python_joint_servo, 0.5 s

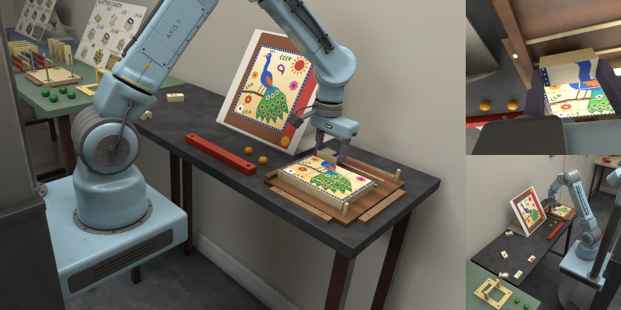R joints 14 31 -17 106 -1 53 -52, 496 -218 51, 0 1 -100, 0 -100 -1, 55. Torso joints 424. Base. Camera -249 -681 443, 63 64 -45, 73 -68 4
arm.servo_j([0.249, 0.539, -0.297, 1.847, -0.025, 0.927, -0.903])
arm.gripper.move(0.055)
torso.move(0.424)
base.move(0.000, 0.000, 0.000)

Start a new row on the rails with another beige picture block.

arm.servo_j([0.255, 0.561, -0.289, 1.863, -0.002, 0.882, -0.899])
arm.gripper.move(0.046)
